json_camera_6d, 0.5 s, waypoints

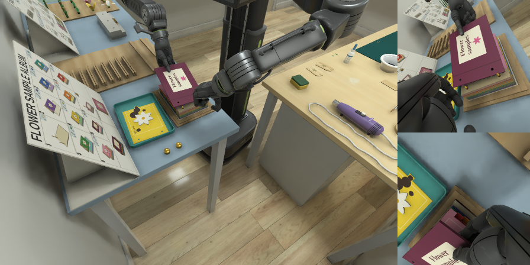R -112 -227 796, 44 84 -33, -17 44 88, 0, tips 12 35 104, 19 44 104, 5 45 105, -9 36 47, -18 35 43. L 25 -79 672, -1 64 77, 84 43 -35, 18, tips 14 -18 91, 14 -60 91, 6 -37 62, -8 -34 55, -18 -32 50. Base. Camera 1368, 1 -64 -77
{"right": {"position": [-0.112, -0.227, 0.796], "rotation": [-0.883, 0.326, -0.339, -0.174, 0.443, 0.879], "gripper": 0.000, "thumb": [0.012, 0.035, 0.104], "index": [0.019, 0.044, 0.104], "middle": [0.005, 0.045, 0.105], "ring": [-0.009, 0.036, 0.047], "little": [-0.018, 0.035, 0.043]}, "left": {"position": [0.025, -0.079, 0.672], "rotation": [0.548, -0.638, 0.540, 0.836, 0.426, -0.346], "gripper": 0.018, "thumb": [0.014, -0.018, 0.091], "index": [0.014, -0.060, 0.091], "middle": [0.006, -0.037, 0.062], "ring": [-0.008, -0.034, 0.055], "little": [-0.018, -0.032, 0.050]}, "base": [0.000, 0.000, 0.000]}

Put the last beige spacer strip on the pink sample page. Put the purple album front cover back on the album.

{"right": {"position": [-0.116, -0.233, 0.801], "rotation": [-0.881, 0.326, -0.344, -0.177, 0.447, 0.877], "gripper": 0.000, "thumb": [0.017, 0.068, 0.085], "index": [0.016, 0.028, 0.096], "middle": [0.004, 0.030, 0.096], "ring": [-0.009, 0.035, 0.047], "little": [-0.018, 0.035, 0.042]}, "left": {"position": [0.026, -0.078, 0.672], "rotation": [0.548, -0.639, 0.540, 0.836, 0.426, -0.345], "gripper": 0.018, "thumb": [0.014, -0.018, 0.091], "index": [0.014, -0.061, 0.092], "middle": [0.006, -0.036, 0.062], "ring": [-0.008, -0.034, 0.056], "little": [-0.018, -0.032, 0.049]}, "base": [0.000, 0.000, 0.000]}
